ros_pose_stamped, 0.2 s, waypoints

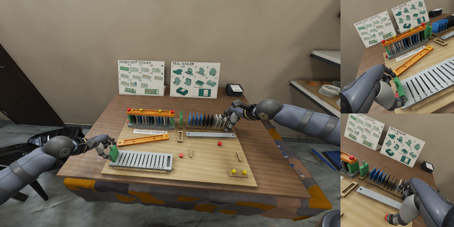R 521 -370 979, 7 28 -96, 97 -26 0, 46, tips 15 5 124, 15 88 126, 6 44 75, -10 40 66, -21 39 60. L 510 206 902, -8 -30 -95, -97 26 0, 33, tips 15 -14 124, 15 -79 125, 6 -45 62, -10 -42 56, -22 -42 51. Base. Head -10 41. Camera 133 -15 1437, 74 -13 -66, -18 -98 0
right_pose: {position: {x: 0.5207, y: -0.3697, z: 0.9790}, orientation: {x: -0.785, y: -0.602, z: -0.117, w: 0.091}}
right_gripper: {position: 0.0463}
right_thumb: {thumb_x: 0.0149, thumb_y: 0.0047, thumb_z: 0.1242}
right_index: {index_x: 0.0155, index_y: 0.0883, index_z: 0.1257}
right_middle: {middle_x: 0.0059, middle_y: 0.0438, middle_z: 0.0746}
right_ring: {ring_x: -0.0098, ring_y: 0.0401, ring_z: 0.0664}
right_little: {little_x: -0.0209, little_y: 0.0393, little_z: 0.0596}
left_pose: {position: {x: 0.5099, y: 0.2057, z: 0.9022}, orientation: {x: 0.603, y: -0.782, z: 0.095, w: 0.126}}
left_gripper: {position: 0.0331}
left_thumb: {thumb_x: 0.0148, thumb_y: -0.0144, thumb_z: 0.1242}
left_index: {index_x: 0.0148, index_y: -0.0794, index_z: 0.1253}
left_middle: {middle_x: 0.0062, middle_y: -0.0455, middle_z: 0.0623}
left_ring: {ring_x: -0.0101, ring_y: -0.0422, ring_z: 0.0562}
left_little: {little_x: -0.0220, little_y: -0.0420, little_z: 0.0512}
base: {forward: 0.0000, left: 0.0000, turn_left: 0.000}
head: {pan: -0.178, tilt: 0.721}

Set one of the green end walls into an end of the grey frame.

right_pose: {position: {x: 0.5458, y: -0.3642, z: 0.9731}, orientation: {x: -0.784, y: -0.601, z: -0.120, w: 0.094}}
right_gripper: {position: 0.0461}
right_thumb: {thumb_x: 0.0150, thumb_y: 0.0051, thumb_z: 0.1245}
right_index: {index_x: 0.0155, index_y: 0.0885, index_z: 0.1257}
right_middle: {middle_x: 0.0059, middle_y: 0.0438, middle_z: 0.0742}
right_ring: {ring_x: -0.0103, ring_y: 0.0401, ring_z: 0.0662}
right_little: {little_x: -0.0206, little_y: 0.0393, little_z: 0.0597}
left_pose: {position: {x: 0.5102, y: 0.2056, z: 0.9020}, orientation: {x: 0.603, y: -0.782, z: 0.094, w: 0.126}}
left_gripper: {position: 0.0337}
left_thumb: {thumb_x: 0.0148, thumb_y: -0.0128, thumb_z: 0.1243}
left_index: {index_x: 0.0148, index_y: -0.0810, index_z: 0.1253}
left_middle: {middle_x: 0.0062, middle_y: -0.0451, middle_z: 0.0627}
left_ring: {ring_x: -0.0102, ring_y: -0.0424, ring_z: 0.0559}
left_little: {little_x: -0.0216, little_y: -0.0421, little_z: 0.0513}
